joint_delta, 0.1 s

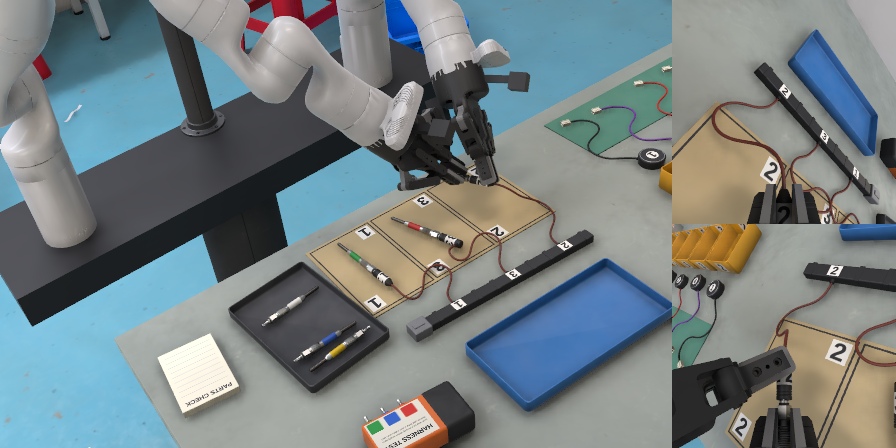R joints 16 43 -25 98 -47 9 33, 547 115 81, 27 61 -74, 40 -77 -50, 8. L joints -10 37 -35 130 -22 -33 -25, 575 158 77, 69 -27 -67, 35 -68 64, 11. Camera 1265 -492 794, -67 38 -64, 58 80 -14

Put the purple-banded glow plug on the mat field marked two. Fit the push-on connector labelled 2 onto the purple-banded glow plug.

R496505492503504499498492 L497499501498503496498490
